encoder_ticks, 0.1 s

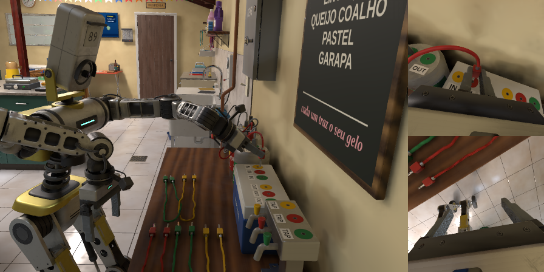R joints -29 121 24 126 108 -68 46, 344 -290 102, 0 0 -100, 0 -100 0, 110. L joints 96 0 -90 51 40 -80 78, 699 58 218, 76 34 -55, 41 -91 0, 17. Torso joints 408. Base. Camera 768 -912 553, -24 93 -28, 97 26 2
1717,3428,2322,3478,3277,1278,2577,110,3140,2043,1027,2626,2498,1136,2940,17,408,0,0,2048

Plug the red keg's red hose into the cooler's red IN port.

1716,3428,2322,3478,3277,1278,2576,110,3135,2043,1021,2636,2488,1134,2952,0,408,0,0,2048
